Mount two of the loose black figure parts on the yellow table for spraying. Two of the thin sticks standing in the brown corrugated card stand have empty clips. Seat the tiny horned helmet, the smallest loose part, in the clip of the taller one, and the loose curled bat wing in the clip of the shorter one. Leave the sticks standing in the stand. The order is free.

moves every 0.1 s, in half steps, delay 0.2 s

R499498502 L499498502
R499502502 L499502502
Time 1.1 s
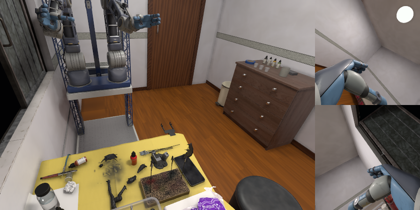C532 R415513418590487459458462418081t513490603i518589604m503590605r489590602e365501530 L490515454509484402401510490081t513510603i518411604m503411605r489410602e424502564

R499510502e500512500 L499510502e500512500
R499524502e500528500 L501524502e500528500
R501536502e500540500 L501536502e500540500
R501544502e501542498 L499544502e500542500
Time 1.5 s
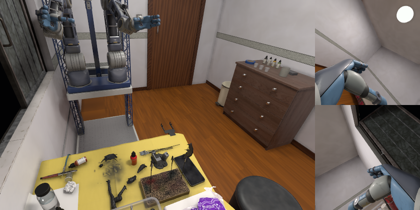C532 R415515418590487459458462418081t513490603i518589604m503590605r489590602e365501530 L490517454509484402401510490081t513510603i518411604m503411605r489410602e424502564

R499550502e501542496 L499550502e501542498
R499548502e501542498 L499548502e501542498
R499542504e500542500 L499542502e502542499
R499538502e500542500 L499540502e500542500
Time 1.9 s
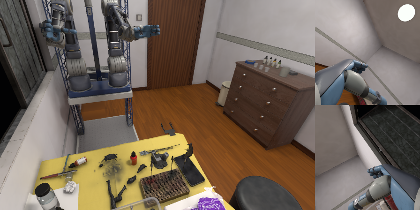C532 R415525418590487459458462418081t513490603i518589604m503590605r489590602e365510529 L490527454509484402401510490081t513510603i518411604m503411605r489410602e424511563

R499538502e500542500 L499540504e500542500
R501540502e500542500 L501540504e500542500
R499540504e500542500 L501538502e500542500
R499540502e500542500 L499538502e500542500
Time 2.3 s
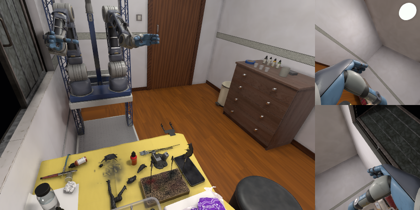C532 R415535418590487459458462418081t513490603i518589604m503590605r489590602e365519529 L490537454509484402401510490081t513510603i518411604m503411605r489410602e424520563

R499538502e500542500 L499538502e500542500
R501538502e500542500 L499538502e500542500
R499538502e500542500 L499540502e500542500
R499538502e500542500 L499538502e500542500
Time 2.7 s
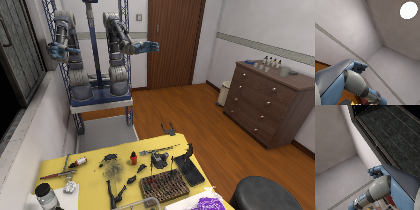C532 R415544418590487459458462418081t513490603i518589604m503590605r489590602e365528529 L490546454509484402401510490081t513510603i518411604m503411605r489410602e424530563

R499536502e500542500 L499536502e500542500
R501530502e499542502 L501530502e499542502
R499520502e497534505 L501520502e497534503
hold
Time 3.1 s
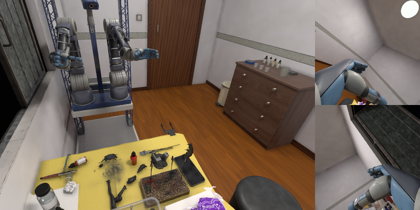C532 R415552418590487459458462418081t513490603i518589604m503590605r489590602e365538529 L490554454509484402401510490081t513510603i518411604m503411605r489410602e424539563

hold
hold
hold
L499500502
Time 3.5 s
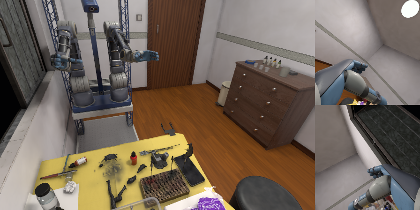C532 R415554418590487459458462418081t513490603i518589604m503590605r489590602e364542530 L490556454509484402401510490081t513510603i518411604m503411605r489410602e424543564

hold
Li499500500m500506500r500501500
Li498500500m500528495r500517501
Li496500500m501547477r501544490
Li496500500m502544463r502554465
Lm502526466r502539456
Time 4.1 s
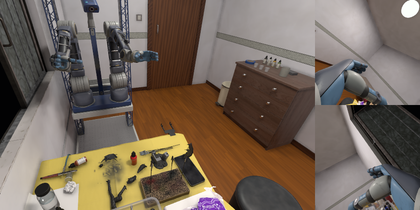C532 R415554418590487459458462418081t513490603i518589604m503590605r489590602e364542530 L490556454509484402401510490081t513510603i517411604m503419605r489413603e424543564

hold
Lm500502493
Lm500501495r500501495
Lr500499496
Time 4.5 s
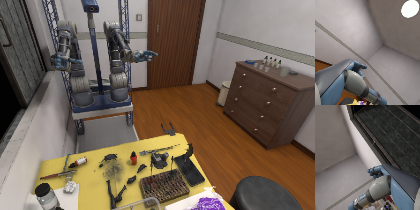C532 R415554418590487459458462418081t513490603i518589604m503590605r489590602e364542530 L490556454509484402401510490060t513510603i513412604m505463568r491467562e424543564

Rt515507502i501506498m500503500
Rt540532497i502517491m500513497r499506498
Rt550559483i503524485m500523493r498518492
Rt534576466i504526479m500529487r497522488
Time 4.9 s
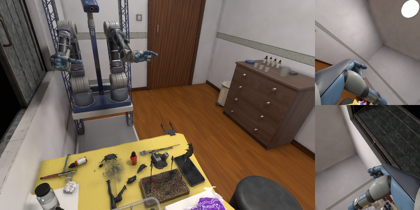C532 R415554418590487459458462418081t515490604i518590604m503590605r489590602e364542530 L490556454509484402401510490060t513511603i513412604m505464563r492466556e424543564

Rt502570461m500523487r497523484
Rt485546473i502510490r498515488
Rm501508492r498509491
Rt493509493i500503496m501506494r499505495
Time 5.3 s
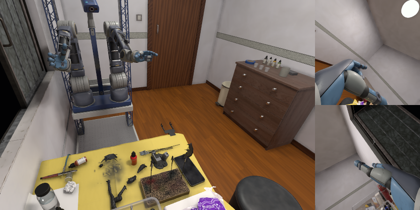C532 R415554418590487459458462418042t566563577i522615587m503620594r487612591e364542530 L490556454509484402401510490060t513511603i513412604m505464563r492466556e424543564

Rt494504498i500502497 L498500501t500495501i500505501
Rm500502498 L495506497503502497500t500490499i499511495
L494514491509504495500t500488496i500512492
Rt498501500 L490524484515506494500t500487489i500509489
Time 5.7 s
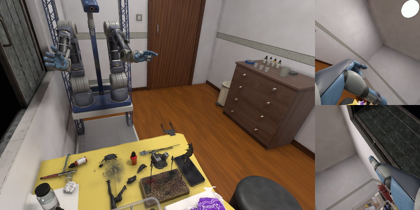C532 R415554418590487459458462418025t551586562i522619584m504629586r485622582e364542530 L490556454509484402401510490059t513510603i513414605m505464563r492466556e424543564

L485534477518510491500t500488488i500508489
L481544470524512487500t500493491i500503494
L478550466529514486500t500496495i500504496
Rt501500500 L478554465531514485500t500498500i500501500m500500499
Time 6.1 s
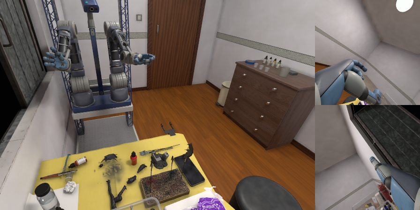C532 R415554418590487459458462418024t547587563i522618584m504629586r485622581e364542530 L488562450503493400401516496035t513493596i513428595m505464563r492466556e425543562

L478554465531514485500t500491499i501509498m500500498r500500498
L475554461531514485500t500498500i501504499m500500499r500500499
Rt498501500 L475552461529514486500t500492498i501510497m500500498r500500498
Rt497501500 L477552463529516486500t500504499i499496500m500500501r500500501
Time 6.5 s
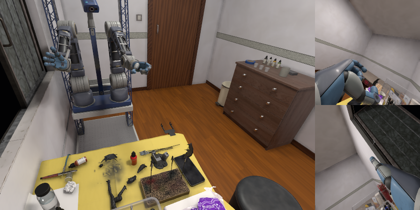C532 R415554418590487459458462418024t548587562i522618584m504629586r485622581e364542530 L482576441492519402405527513024t513486592i513435591m505464562r492466555e429542554

L477552463531516483500i499495501
Rt499500500 L477552461531514483500
Rt501499500 L475554461531514485500
L475554461531514485500
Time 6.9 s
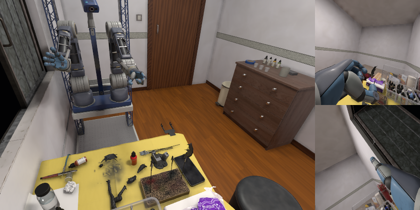C532 R415554418590487459458462418023t545588562i522618584m504629586r485622581e364542530 L478587433486539409410533528024t513487590i513435591m505464562r492466555e431542549

L475554461529514486500
Rt501500500 L475552461529514486500
L477554461531514485500
L476554459531514485500
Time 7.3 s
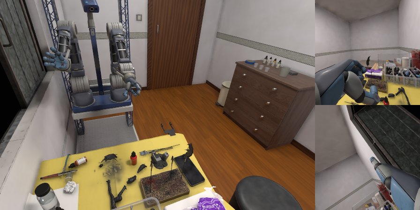C532 R415554418590487459458462418024t546587562i522618584m504629586r485622581e364542530 L472600425483560422417534545028t513489590i513433591m505464562r492466555e435542540

L474554459529514486500
L475554461529514486500
L477554461531514485500
L474554459531516483500
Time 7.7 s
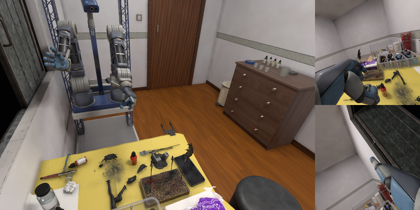C532 R415554418590487459458462418024t547587562i522618584m504629586r485622581e364542530 L467613416483578440427531561028t513489590i513433591m505464562r492466555e437545528

L474554459529516484500
L474554459529514486500
L474556459531514483500
L474556459531514483500
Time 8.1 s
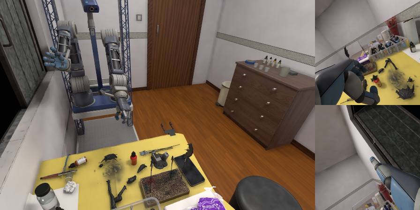C532 R415554418590487459458462418024t547587562i522618584m504629586r485622581e364542530 L462626408487591461438523575028t513489590i513433591m505464562r492466555e431549514

L474556459529514486500
L474556459529514486500
L477558461529512486500
L481562468522510488500
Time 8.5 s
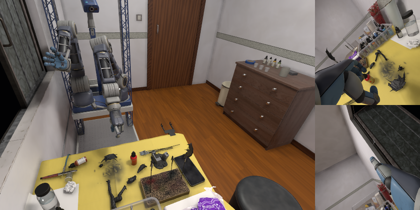C532 R415554418590487459458462418024t547587562i522618584m504629586r485622581e364542530 L456638399496599484449511585028t513489590i513433591m505464562r492466555e421559498

L488562480514508492500
L496552493507504496500
L500536500
L501518502
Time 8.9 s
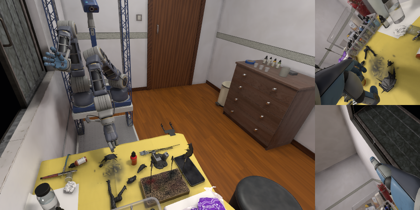C532 R415554418590487459458462418024t547587562i522618584m504629586r485622581e364542530 L452652393504600501456501590028t513489590i513433591m505464562r492466555e416570486

hold
hold
hold
hold
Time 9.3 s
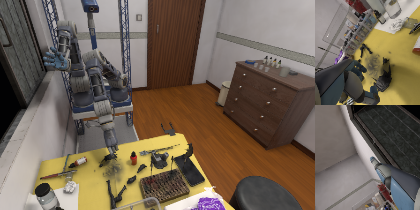C532 R415554418590487459458462418024t547587562i522618584m504629586r485622581e364542530 L452657393505600502456500590028t513489590i513433591m505464562r492466555e416573483

hold
L501496504
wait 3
L497510505
L494526508
L496538507500502500500
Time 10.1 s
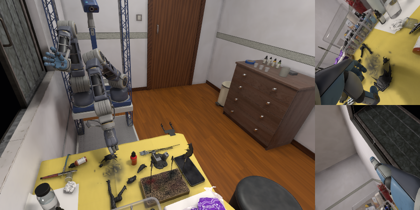C532 R415554418590487459458462418024t547587562i522618584m504629586r485622581e364542530 L453657393505600502456500590028t513489590i513433591m505464562r492466555e416572484

L500540506
L502534506
L499524502
L501516502
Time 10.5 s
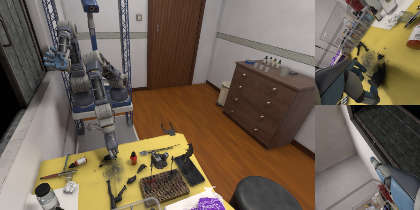C532 R415554418590487459458462418024t547587562i522618584m504629586r485622581e364542530 L452665394505600502457500590028t513489590i513433591m505464562r492466555e416574482

L501510502
hold
hold
Lt500497500i500505500
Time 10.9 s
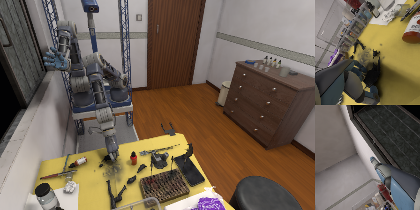C532 R415554418590487459458462418024t547587562i522618584m504629586r485622581e364542530 L452669394505600502457500590028t513489590i513433591m505464562r492466555e416576480

Lt501495500i501505500
hold
Li501505500
Lt500498500i500505500
hold
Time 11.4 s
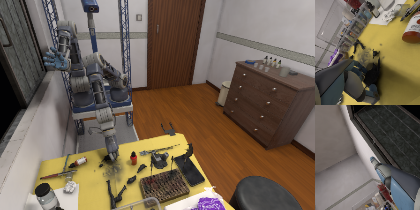C532 R415554418590487459458462418024t547587562i522618584m504629586r485622581e364542530 L452669394505600502457500590022t514485590i514437591m505464562r492466555e416576480

Lt499501500i500501500
Lt500498499i501502499m500500498r500500498
Lm500500497
Lt501495499i501504499r500500497
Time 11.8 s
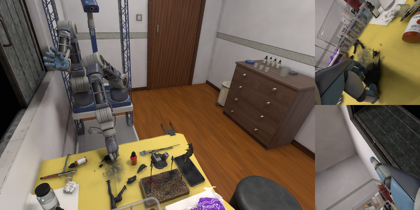C532 R415554418590487459458462418024t547587562i522618584m504629586r485622581e364542530 L452669394505600502457500590021t513485591i514440591m505464562r492466555e416576480

L500498500i500505499m500500497
Lm500500497r500500498
Lr500500498
Lm500500498r500500498
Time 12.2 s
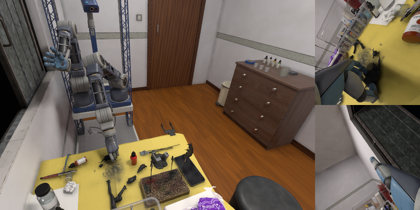C532 R415554418590487459458462418024t547587562i522618584m504629586r485622581e364542530 L452669394505600502457500590019t514483590i514440591m505464559r492466552e417576480

L501496502
L501490502
L501482502m500499499r500499499
L501476502
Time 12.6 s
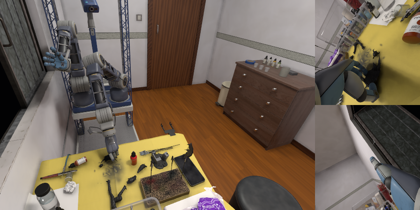C532 R415554418590487459458462418024t547587562i522618584m504629586r485622581e364542530 L452669394505600502457500590018t514483591i514440591m505464556r492466550e417576480

L505466503
L517458508
L546466525i501505499m500500499r500499499
L576480542
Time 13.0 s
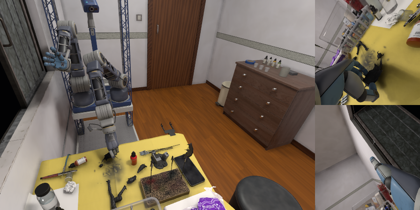C532 R415554418590487459458462418024t547587562i522618584m504629586r485622581e364542530 L453663395505600502457500590018t514482590i514440591m505463556r492465550e417574482

L592488550m500500498r500499498
R501498502 L595494551
L594498549
L592498550
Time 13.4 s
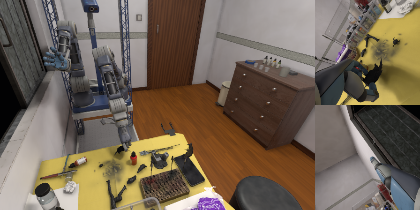C532 R415554418590487459458462418024t547587562i522618584m504629586r485622581e364542530 L470659403505600502457500590018t514482591i514440592m505463554r492464548e428567487

L593498552
L594496549
L594498549
L590500548
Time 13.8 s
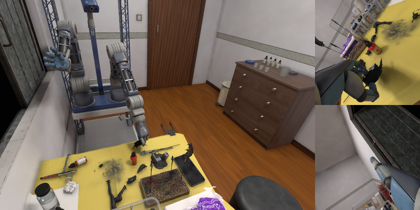C532 R415554418590487459458462418024t547587562i522618584m504629586r485622581e364542530 L490659413505600502457500590018t514482591i514440592m505463554r492464547e445564493

L575512540
L553528529
L528534517
L508532508
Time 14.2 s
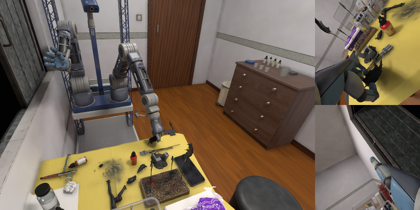C532 R415554418590487459458462418024t547587562i522618584m504629586r485622581e364542530 L508661422505600502457500590018t514482591i514440592m505463553r492464547e461564499

L501524502
L500516500
L498510501
L498508501t499500500i500503499
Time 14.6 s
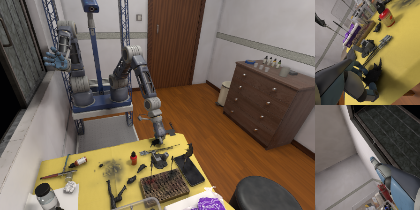C532 R415554418590487459458462418024t547587562i522618584m504629586r485622581e365542530 L510668423505600502457500590018t514482591i514440592m505463553r492464547e468567499

Lm500500501r500501501
Lm500500502r500501502
hold
Lt500498499
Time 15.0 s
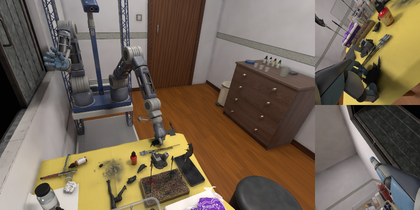C532 R415554418590487459458462418024t547587562i522618584m504629586r485622581e365542530 L510669423505600502457500590019t514483591i514440591m505463554r492465548e468568499

L501498502t500497499i501504499
hold
Lm500500499r500500499
R499498502 L498498501
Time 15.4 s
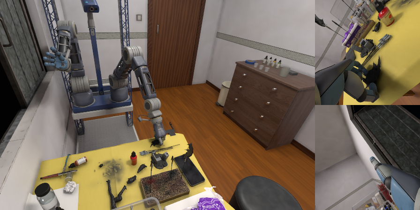C532 R415554418590487459458462418024t547587562i522618584m504629586r485622581e364542530 L510669423505600502457500590019t514483591i514440592m505463555r492465549e468568499

Lt500498499i500504499
Lt500499500i500502500
Lt500501500i500499500m500500501r500500501
Lt500503500i500497500
Lt499505500i499495500
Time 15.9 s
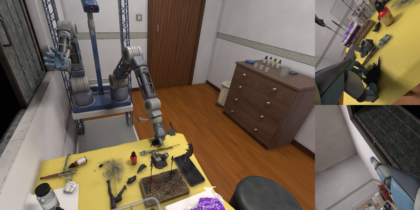C532 R415554418590487459458462418024t547587562i522618584m504629586r485622581e364542530 L510668423505600502457500590019t514483591i514440592m505463554r492465548e468568498

Lt498507500i499493500m500500503r500501503
Lt498504500m500501504r500501504
Lt499502500m500500505r500501504
Lt501500500m500500504r500501503
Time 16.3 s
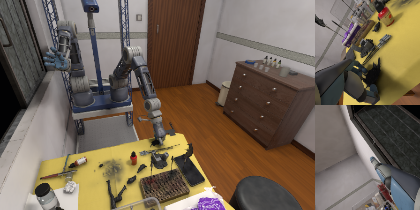C532 R415554418590487459458462418024t547587562i522618584m504629586r485622581e364542530 L510669423505600502457500590028t513489591i513434592m505463557r492465551e468568498

Lm500500503r500500502
Lr500500502
hold
hold
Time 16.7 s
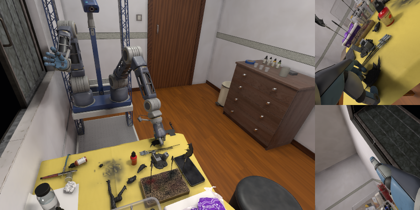C532 R415554418590487459458462418024t547587562i522618584m504629586r485622581e364542530 L510669423505600502457500590029t513489591i513432592m505463562r492466555e468568498

L499488502
L499474502
L494456500
L488440493
L468434480503498495500
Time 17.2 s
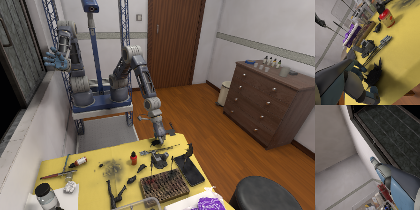C532 R415554418590487459458462418024t547587562i522618584m504629586r485622581e364542530 L510665423505600502457500590029t513489591i513432592m505463562r492466555e465565500

L443434464506496490500
L425442452508494490500
L417450448507494488500
L415458444507494486500
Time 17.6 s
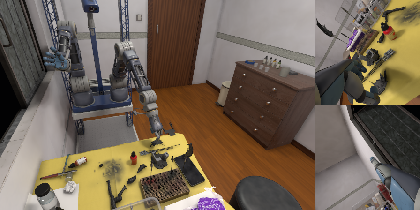C532 R415554418590487459458462418024t547587562i522618584m504629586r485622581e364542530 L503653419508600504456500590029t513489591i513432592m505463562r492466555e453562498

L412466443508494485500
L412476443509494487500
L412484441509496487500
L410496442508496485500
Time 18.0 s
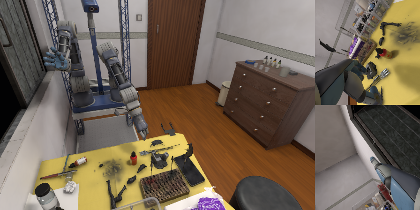C532 R415554418590487459458462418024t547587562i522618584m504629586r485622581e365542530 L486644407517598510452499588029t513489591i513432592m505463562r492466555e430564490

L410508442507494486500
L412520443507494486500
L415528444507494488500
L415536446507496488500
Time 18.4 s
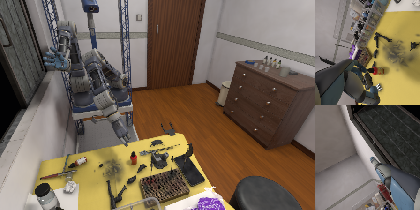C532 R415554418590487459458462418024t547587562i522618584m504629586r485622581e364542530 L464644393527595518447499585029t513489591i513432592m505463562r492466555e410579480

L419540447507496488500
L429542453508496490500
L444538463506496490500
L465532478
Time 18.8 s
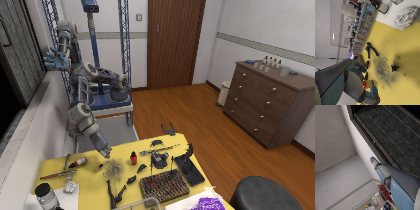C532 R415554418590487459458462418024t547587562i522618584m504629586r485622581e364542530 L448651383534591523445499583029t513489591i513432592m505463562r492466555e403592473

L483528490501498498500
L495516497
hold
L501498502
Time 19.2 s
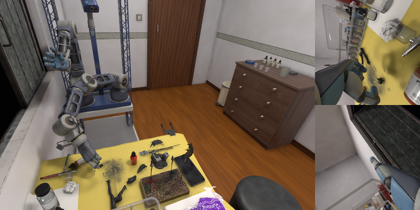C532 R415554418590487459458462418024t547587562i522618584m504629586r485622581e364542530 L439659377538588528443499582029t513489591i513432592m505463562r492466555e403606468

hold
Lt500498500i500504500
L503502503t500494500i500505500
L505510505498498499500i500505500
L506516509i501505500
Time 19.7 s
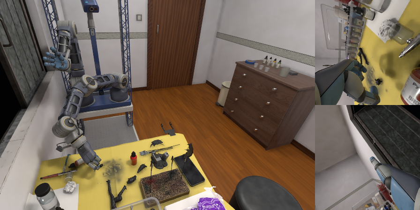C532 R415554418590487459458462418024t547587562i522618584m504629586r485622581e364542530 L439660377538588527443499582027t513489591i513434592m505463562r492466555e403606468

L509520510
L511520509i500503500
L508520508t500502500
L506516507t500500499i500504499r500500499
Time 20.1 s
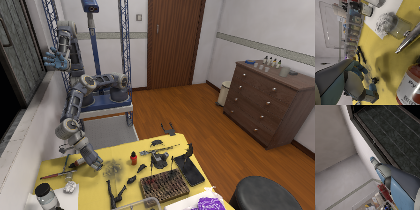C532 R415554418590487459458462418024t547587562i522618584m504629586r485622581e364542530 L441664379538588527442501581019t513483591i514440592m505463562r492466555e402606468

L506512507t500498500i500501500r500501500
L506510507t500497499i500503499r500500499
L505508505t501498500i500499500r500500501
L503506503t501498500
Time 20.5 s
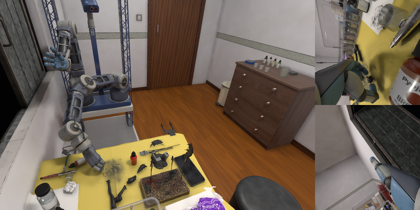C532 R415554418590487459458462418024t547587562i522618584m504629586r485622581e364542530 L443667380538588527442501581018t513483591i514442592m505463562r492466555e401607468

L503504503i500498500
hold
L501502502
L501502502
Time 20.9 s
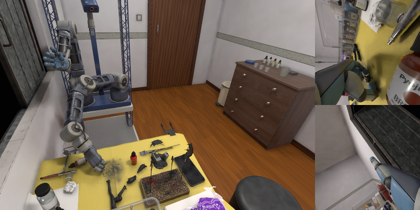C532 R415554418590487459458462418024t547587562i522618584m504629586r485622581e364542530 L443669380538588527442501581015t514481590i514442591m505463562r492466556e400607468

hold
Lt501497500i500502501
Lt501495501i500504501
Lt501495500
Li501505500
Li501505500
Lt500499500
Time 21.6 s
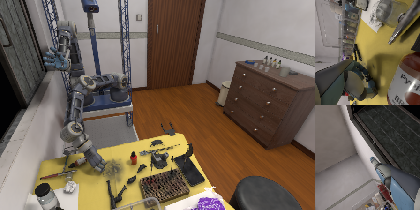C532 R415554418590487459458462418024t547587562i522618584m504629586r485622581e364542530 L444669380538588526442501581009t514476590i514444592m505463562r492466556e401607468

Lt500504500i501505500
Li500505500
hold
Li500504501
